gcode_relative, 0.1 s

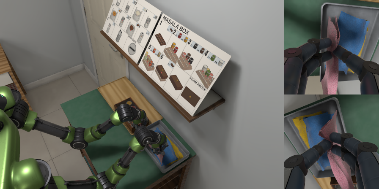R 675 -225 183, 15 0 -99, -96 23 -14, 0, tips 0 -9 147, 12 5 147, -12 5 148. L 673 -35 183, 15 0 -99, 99 0 15, 0, tips 0 10 145, 12 -8 146, -12 -4 146. Base. Camera 227 -731 1343, 37 58 -72, 84 -55 0

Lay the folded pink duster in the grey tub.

T1 G91 G1 X0.9 Y0.9 Z-9.0
T2 G91 G1 X1.2 Y0.3 Z-9.2
